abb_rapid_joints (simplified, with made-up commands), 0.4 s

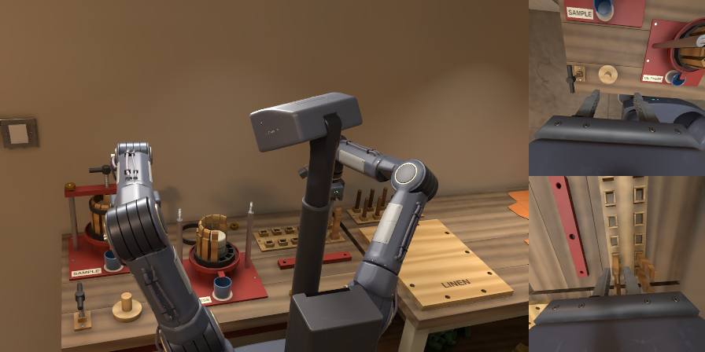R joints 29 33 41 76 -41 83 -75, 521 -306 105, 0 0 -100, 100 -1 0, 24. L joints 6 -7 10 101 -19 88 5, 331 284 212, 0 0 -100, -1 -100 0, 62. Torso joints 430. Base. Camera -809 387 988, 83 -30 -46, -31 -95 7
T_ROB_R: MoveAbsJ [29.5,33.1,41.5,76.2,-41.4,83.3,-75.0], v10, fine, tool0;
T_ROB_R: g_MoveTo 23.9;
T_ROB_L: MoveAbsJ [5.9,-6.9,10.1,100.7,-18.7,87.9,4.5], v10, fine, tool0;
T_ROB_L: g_MoveTo 61.7;
Set_torso [430.2];
Set_base [0.0,0.0,0.0];

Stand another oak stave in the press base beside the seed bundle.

T_ROB_R: MoveAbsJ [29.5,33.0,41.5,76.3,-41.4,83.3,-75.0], v10, fine, tool0;
T_ROB_R: g_MoveTo 0.0;
Set_base [-0.2,0.0,0.0];
